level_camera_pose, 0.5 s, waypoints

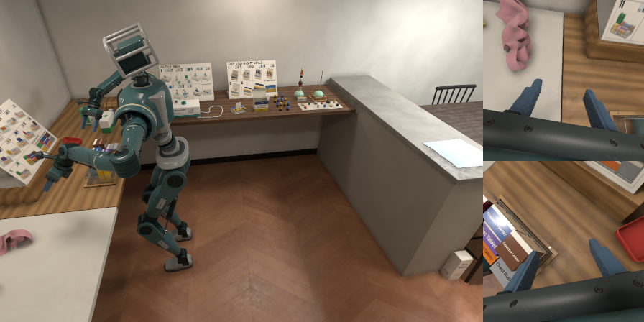R -880 815 1457, -24 81 -53, -91 1 41, 79. L -799 783 932, -64 77 -1, -2 0 100, 66. Base. Camera 1776, 0 58 81, 100 -1 0
R280704614476581447409501541079 L300696483436577499498500600066 B500500500

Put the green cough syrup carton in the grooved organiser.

R266703629450581470448500586079
